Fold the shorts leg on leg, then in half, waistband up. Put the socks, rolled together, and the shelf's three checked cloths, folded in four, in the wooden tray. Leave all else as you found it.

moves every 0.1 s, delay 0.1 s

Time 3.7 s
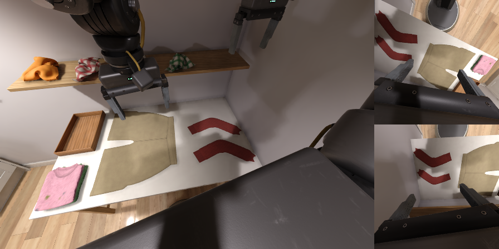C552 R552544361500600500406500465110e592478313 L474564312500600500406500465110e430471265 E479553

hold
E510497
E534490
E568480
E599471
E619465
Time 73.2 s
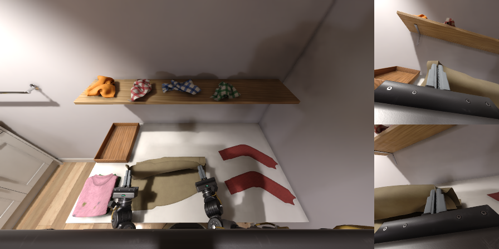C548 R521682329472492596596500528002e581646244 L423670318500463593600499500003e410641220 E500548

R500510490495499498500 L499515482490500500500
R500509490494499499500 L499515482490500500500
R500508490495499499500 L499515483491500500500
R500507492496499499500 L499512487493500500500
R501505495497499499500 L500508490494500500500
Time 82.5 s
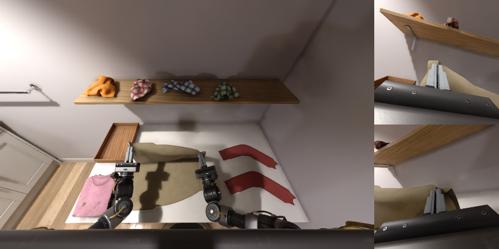C548 R521671341474479594596500526002e579645252 L424652341500464593600499500003e400639232 E500548

R499514485497501499500 L499521476
R499514485496501499500 L499522476499500500500
R499513486496500499500 L499521476
R500513486496499499500 L498520477498500500500
R500513486495499499500 L499521477496500500500
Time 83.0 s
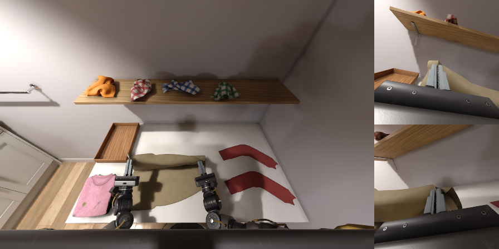C548 R521678334474485595597500526002e578646247 L424663329500466594600499500003e404640225 E500548

R499512485494499498500 L499522476494499500500
R499512485494499498500 L499522476493499500500
R500512485494498498500 L499522476492500500500
R500512486493498498500 L499522477492500500500
R500512486493498498500 L499522477492500500500
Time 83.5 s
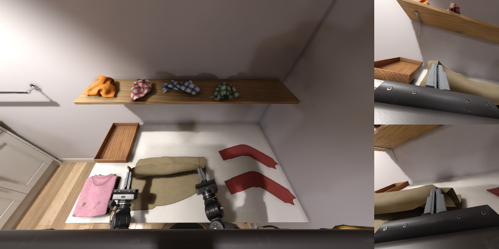C548 R521684326471497596596500529002e582646242 L423675316500477597600500500003e405639216 E500548

R499509487495499498500 L499518479493500500500
R500507490496499499500e506499499 L499513484495500500500
R500504495 L499508491
R500501499499500500500 L500504497499500500500
R500500500
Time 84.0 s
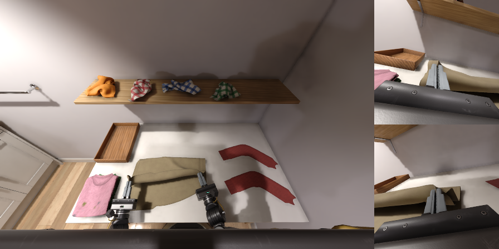C548 R520688321469505595595500531002e586645240 L423682308500486599600500500003e405638210 E500548

hold
hold
hold
hold
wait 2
R500502498499499500500 L499503497498500500500
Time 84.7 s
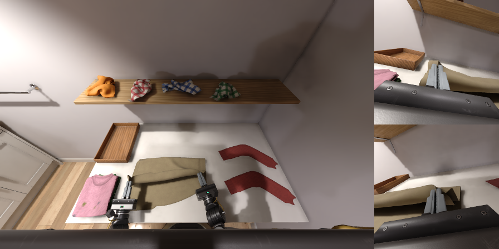C548 R520688321469505595595500531002e586645240 L423682308500486599600500500003e405637210 E500548

R500504495498499499500 L498506493497500500500
R501506492497499498500 L498509490495500500500
R500508489495499498500 L498511489494500500500
R500508489495498498500 L499512488493500500500
R500508490495498498500 L499513488493500500500
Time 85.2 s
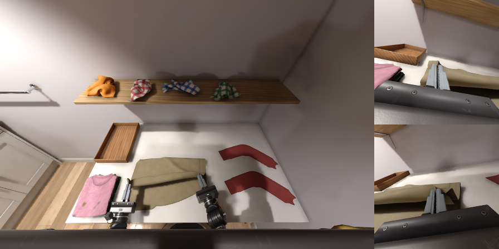C548 R520691318468510594595500533002e588645239 L422686305500493600600500500003e404636208 E500548

R501508491495499498500 L499512489493501501500
R500508491495499498500 L498512490493500501500
R500508492494498498500 L498512490492500500500
R500508492494499498500 L499513490491500500500
R500508493494499498500 L499513491491500500500
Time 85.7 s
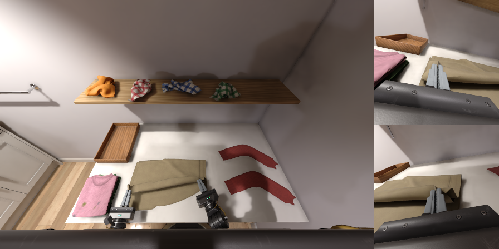C548 R520696313465522591593500536002e592644238 L421693298500509600600500500003e400633204 E500548

R500507493494499498500 L499512492492500500500
R501505495495499498500 L500510493493500500500
R500504496497499498500 L500507495495500500500
hold
R501500500499500500500 L499501499
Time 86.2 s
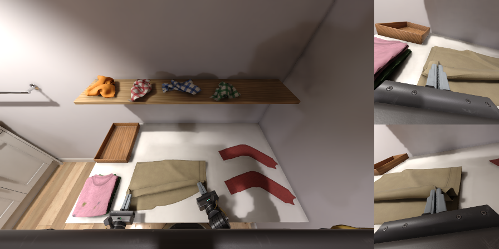C548 R520699310464530588593500538002e594643237 L421698295501520598600500499003e397631203 E500548

R501500500
hold
hold
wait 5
R500500500500500500513 L500500500499500500511
hold
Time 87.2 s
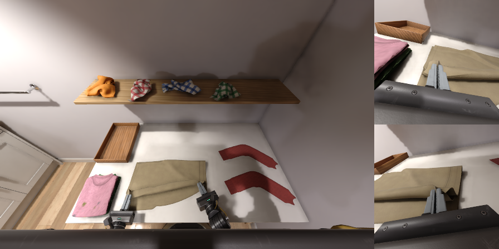C548 R520699310464531588593500538002e595643237 L421698295501520598600500499003e397631203 E500548

hold
hold
R500500500500500500510 L500500500501500500510
hold
R500499500500500500505 L501499499500500500506
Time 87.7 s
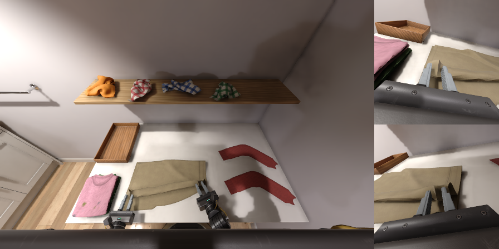C548 R520699310464531588593500538025e595643237 L421699295501520598600500499024e397631203 E500548

R500498497 L501499497
R500498494 L500498495
R502497489498499499500 L500496490498499500500
R504495485496497498500 L500495484495499500500
R507492480493496497500 L500493478492500500500e482484489
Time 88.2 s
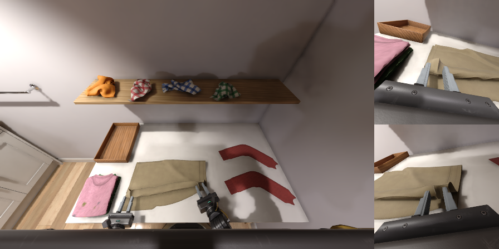C548 R521697305463534586592500540030e598642236 L421697290500524597600500500030e395629200 E500548

R509490478492495496500 L500490476491500500500
R509488483491494496500 L500488480490500500500
R509487489491494495503 L501487487490500500503
R509485495491495495500 L501485495489500500500
R509484499491496495506 L501484499489500500505
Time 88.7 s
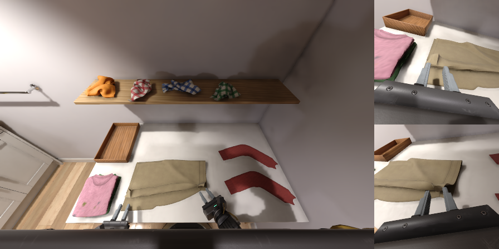C548 R526691298459551576588499548033e612636237 L421691282500542591600500500033e384619195 E500548

R509483501491496495500 L502483499489500500500
R509482501491495495500 L503481499489500500503
R509480503491495495500 L504479499489500500500
R509479505491496495504 L504479499489500500500
R507482506493497496500e514487523 L504483499492500500500
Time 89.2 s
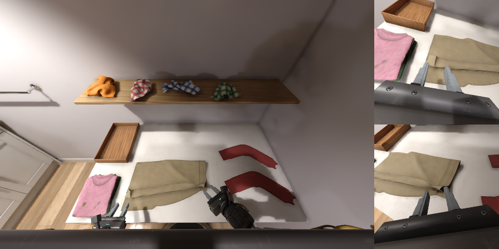C548 R531680299459567562583500555040e623629245 L423680281500561580600500501038e376612196 E500548

R505487505495497497500e510490519 L503488499494500500500
Re505494510 L501494499
R501498501499500499500
hold
hold
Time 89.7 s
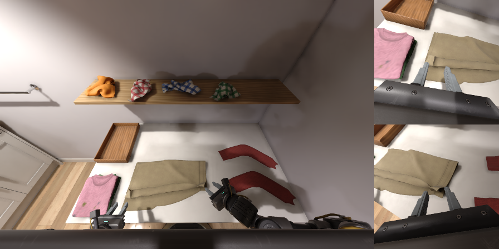C548 R532677300460571558582499557040e625626250 L424677280500565576600500501038e375611196 E500548

R504498502498501500500 L500500508497500500497
R510497504497502499500 L500501516493500500492
R515495508495503498500 L499502524489500500500
R516494509493503497500 L499503527487501500494
R518492509493503496500 L500503528485501499500
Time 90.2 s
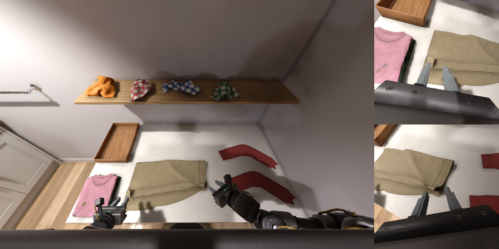C548 R538675303464576554584501554040e630621255 L424678290500575566600500500024e372614207 E500548

R518493509493503496500 L500502526485500499495
R515494507494503497500 L500501520488500500500
R512496505495502498500 L501501515491501500500
R511496503496502498500 L503501511492501499500e475475559
R510496502496502498500 L500502509492500499495
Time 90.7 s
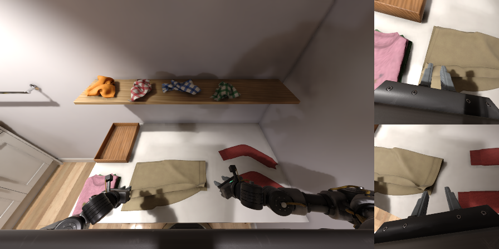C548 R545672306471582549587501550040e636611267 L424679300500586551600500499019e363611227 E500548

R509497503496501499500 L498503508491500499500
R510498504496501499500 L496503506491500500500e497486553
R510498503496502498500 L496503506491500500500e503491548
R511496504495502498500 L496505508490500500496e510497544
R514495506494502497500 L497510513487500500500e515502544
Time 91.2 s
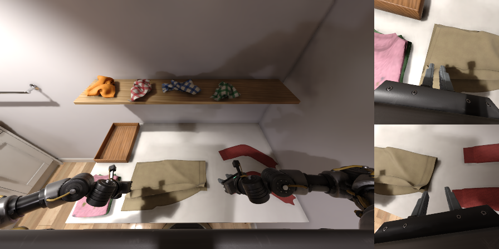C548 R551669309475586544589502546040e637598283 L423679306500593538600500500010e360602260 E500548

R518494508493503496500 L497516516484500500500
R520494509492504496500 L498521516483500500500
R520494508492504496500 L500525512484500500490
R520494507492503496500 L501526507485500500500
R519493507492503496500 L501525501487500500500
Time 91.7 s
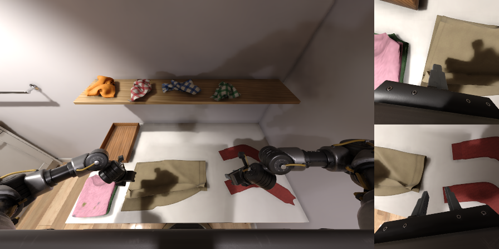C548 R562666313484593534592502540040e635583295 L422691313500599511600500500000e370606276 E500548

R520492508493504496500 L500525496491500500500
R517493507493504496500 L500523493495500500500
R513495505495503497500 L500518491497500500500
R507496503497501498500 L500512492498500500500
R504498502
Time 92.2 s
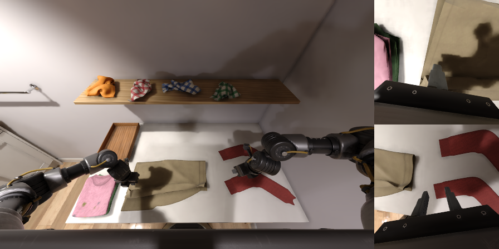C548 R570662316491596525594500534040e635576298 L422701310500600501600500500000e374610277 E500548

R501500501499500500500
hold
L500500500
L500500499
L500500496
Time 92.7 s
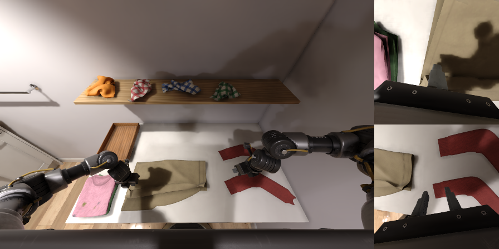C548 R570662317491597524594500534040e635575299 L422702309500600500600500500000e374611277 E500548

L500500492
L501500489
L501500488
L501500487
L501500488
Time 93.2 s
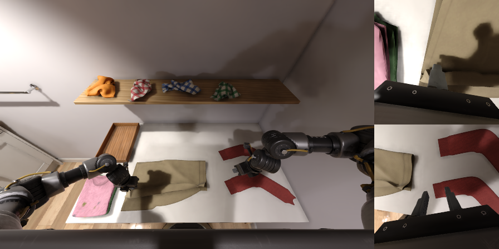C548 R570662317491597524594500534040e635575299 L422702305500600500600500500000e373611275 E500548

L501500488
L501500487
L501500487
L501500487
L501499487
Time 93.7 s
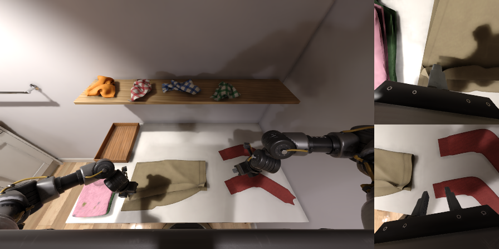C548 R570662317491597524594500534040e635576299 L423702297500600500600500500000e371611270 E500548

L502498487
L503497487
L504498488
L504499489
L506500490
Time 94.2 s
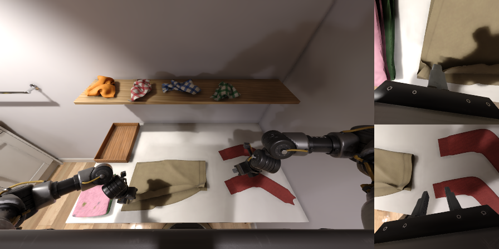C548 R570662317491597524594500534040e635576299 L424701291500600500600500500000e370611268 E500548

L508500492
L511500493
L512501495
L512502498
L512501500
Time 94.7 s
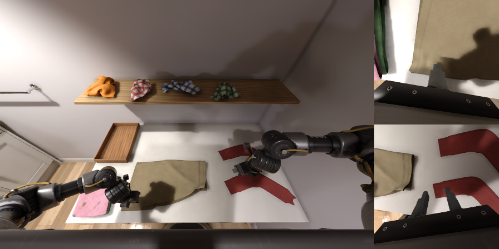C548 R570662317491597524594500534040e635576299 L429701287500600500600500500000e372614268 E500548

L512501502
L511501504
L511501505
L513500505
L513500505e510502514
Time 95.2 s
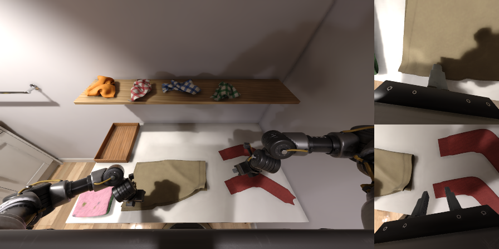C548 R570662317491597524594500534040e635576299 L435702289500600500600500500000e377617271 E500548

L512500505e510500516
L511501505e510500514
L512501505e511500513
L512500505e511500513
L513499504e511500513
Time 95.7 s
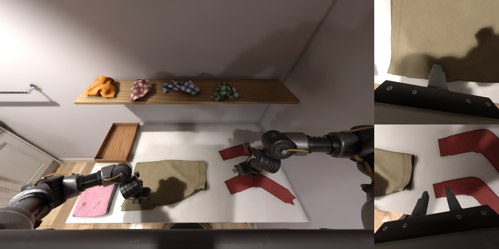C548 R570662317491597524594500534040e635576299 L443702292500600500600500500000e384618280 E500548

L512500503e511500513
L513500503e511500513
L512500503e511500512
L512500502e511500512
L512500503e511499512
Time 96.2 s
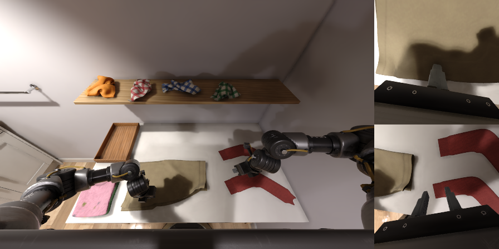C548 R570662317491597524594500534040e635575299 L449702294500600500600500500000e390618286 E500548

L512499502e512499512
L513499503e512498512
L512500503e512499511
L511500502e511498511
L509500501e509498509
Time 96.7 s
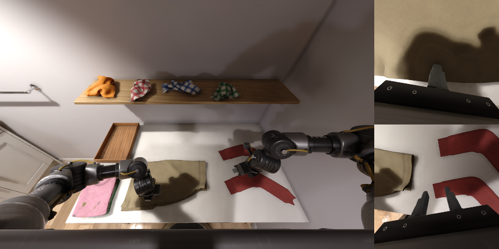C548 R570662317491597524594500534040e635575299 L455702295500600500600500500000e395617291 E500548

L506500501e506497507
hold
hold
hold
L504492503500499500510e505494510
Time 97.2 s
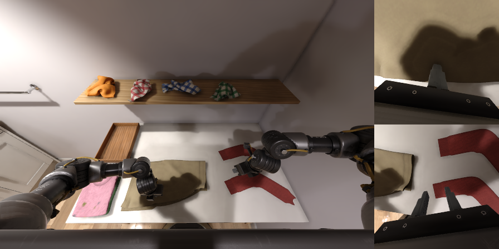C548 R570662317491597524594500534040e635576299 L457702295500600500600500500000e398616294 E500548

L509484506e510486521
L515478510500500500500e517479530
L518475511500500500506e522474534
L521477512e526472535
L522484513499500500505e529473531
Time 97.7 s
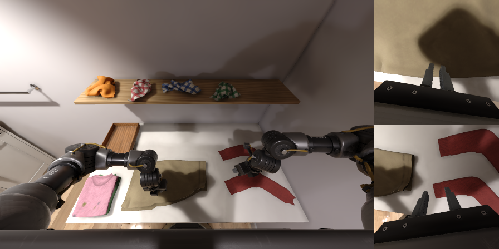C548 R570662317491597524594500534040e635576299 L465691300500600501600500501016e407605309 E500548

L525489513e532475527
L527492513500500500505e535476524
L530493514500500500500e538476522
L530494514500500500505e536483515
L532494514e533490509
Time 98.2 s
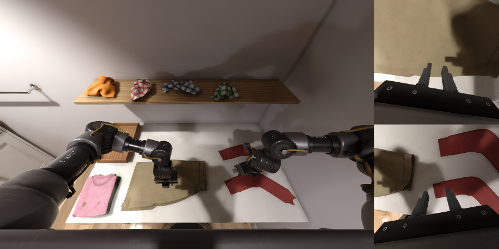C548 R570662317491597524594500534040e635575299 L480687308500600500600500501031e426593322 E500548

L533495513500500500505
L534496513
L534497513500500500504
L534497513
L533497513500500500505
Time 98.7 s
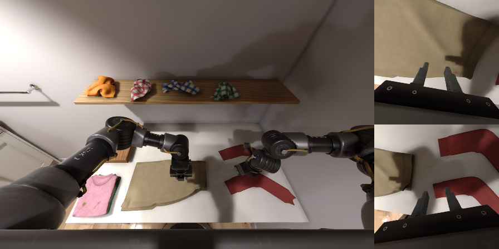C548 R570662317491597524594500534040e635575299 L499685315500600500600500501040e444591323 E500548

L531498512
L531500512
L529504512
L528509511
L527516511
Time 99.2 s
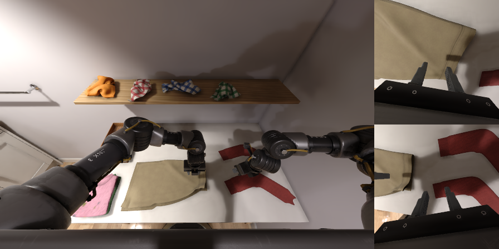C548 R570662317491597524594500534040e635575299 L515687321500600500600500501045e461591320 E500548

L525520510
L520518508
L514513505
L507506503
hold
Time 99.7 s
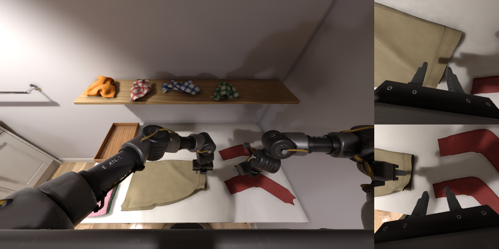C548 R570662317491597524594500534040e635575299 L524694325500600500600500501045e472594314 E500548

hold
hold
L500502499
L500505499
L500506499
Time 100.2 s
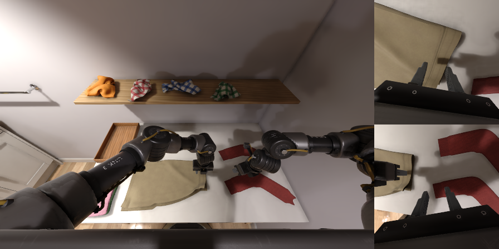C548 R570662317491597524594500534040e635575299 L524695325500600500600500501045e473594314 E500548

L499505499
L499505499
L499505499
L500506498
L499506498
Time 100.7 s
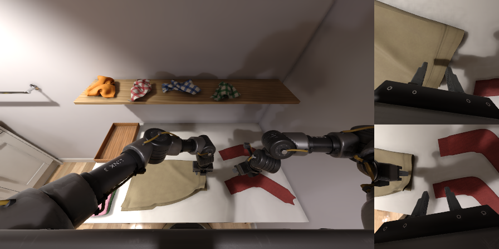C548 R570662317491597524594500534040e635575299 L524698324500600500600500501045e474596312 E500548

L499505499500501500500
L499505500
L500505499
L500506498
L499506498
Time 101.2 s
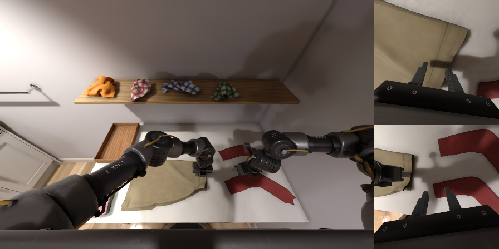C548 R570662317491597524594500534040e635575299 L524701324500600500600500500045e475598311 E500548

L499505499
L500505499
L500505499500500499500
L500503499
hold
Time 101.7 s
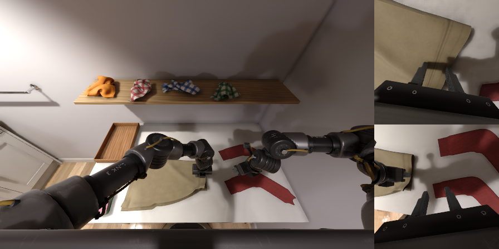C548 R570662317491597524594500534040e635575299 L524704323501600500600499500045e475600309 E500548

hold
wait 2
L499502500
L499503500
L500504500
L500504500
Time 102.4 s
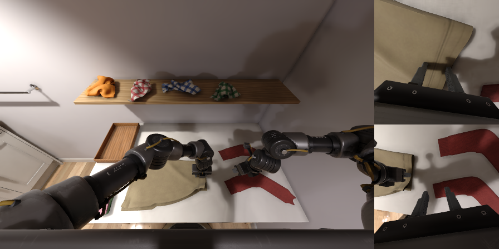C548 R570662317491597524594500534040e635575299 L524705323501600500600499500045e475601309 E500548

L500503499
L500503500
L500504500
L500503500500500500496
R500500500 L499503500
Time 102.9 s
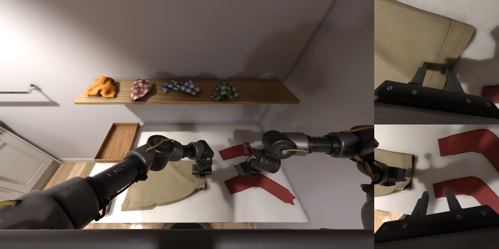C548 R570662317491597524594500534040e635576299 L524706324501600500600499500045e476601309 E500548

L498503500500500500490
L498503500500500500490
L497504500500500501497
hold
L496503500500500501493
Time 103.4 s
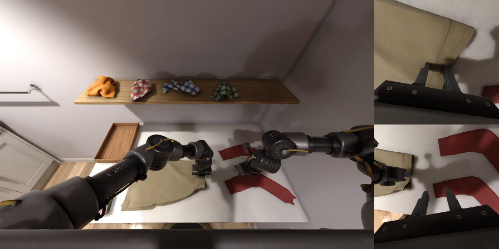C548 R570662317491597524594500534040e635576299 L524706323501600500600499500034e475601309 E500548

L496503500
L496504500500500500497
L495504500
L495504500500500501495
L495503500500500501500
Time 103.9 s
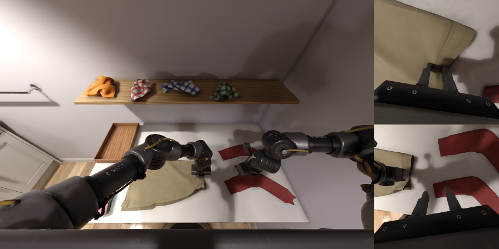C548 R570662317491597524594500534040e635576299 L523706324501600500600499500023e474601309 E500548

L495504500500500501495
L495504500
L495504500500500501496
hold
L496504500500500500495
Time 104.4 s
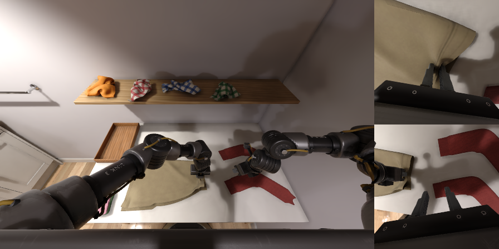C548 R570662317491597524594500534040e635576299 L522706324501600500600499500015e473601310 E500548

L495504500
L495504500500500501496
L495504500
L494504500
L494504500500500501490
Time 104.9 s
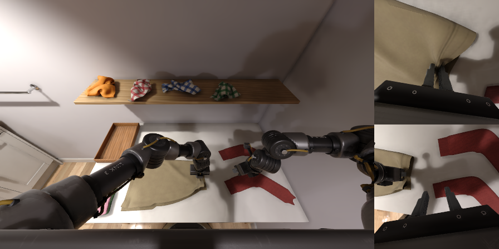C548 R570662317491597524594500534040e635576299 L521706323501600501600499499011e472601310 E500548

L494504500
hold
L495504500
hold
hold
